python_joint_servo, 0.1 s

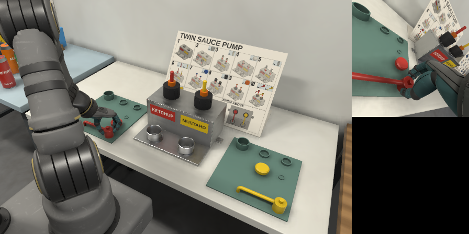R joints -57 28 -6 123 -58 41 133, 367 213 25, 0 0 -100, 84 -54 0, 25, tips 13 20 104, 20 58 105, 6 58 105. Torso joints 534. Base. Camera -136 -322 616, 70 38 -60, 49 -87 2
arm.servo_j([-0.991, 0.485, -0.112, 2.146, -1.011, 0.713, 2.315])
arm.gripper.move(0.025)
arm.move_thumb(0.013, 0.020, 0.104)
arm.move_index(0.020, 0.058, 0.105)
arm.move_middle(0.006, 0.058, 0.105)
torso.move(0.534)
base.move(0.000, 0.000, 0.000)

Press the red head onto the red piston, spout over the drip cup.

arm.gripper.move(0.010)
arm.move_thumb(0.014, 0.034, 0.100)
arm.move_index(0.019, 0.051, 0.103)
arm.move_middle(0.005, 0.050, 0.103)
